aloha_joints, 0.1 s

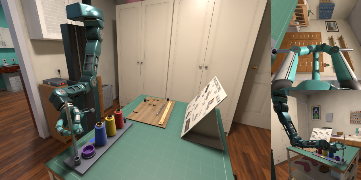R joints 69 20 78 52 -74 -33, 448 -460 166, 89 -45 1, -23 -44 87, 4, tips 0 -7 148, 5 3 148, -16 9 153. Torso joints 761. Base. Camera 838 -670 452, -50 80 -32, 85 53 0
[1.212, 0.348, 1.354, 0.908, -1.292, -0.567, 0.03, 0.000, -0.007, 0.148, 0.005, 0.003, 0.148, -0.016, 0.009, 0.153, 0.761, 0.000, 0.000, 0.000]

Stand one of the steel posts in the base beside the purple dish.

[1.221, 0.332, 1.323, 0.938, -1.261, -0.623, 0.17, 0.000, 0.012, 0.135, -0.021, -0.012, 0.125, 0.022, -0.013, 0.121, 0.761, 0.000, 0.000, 0.000]
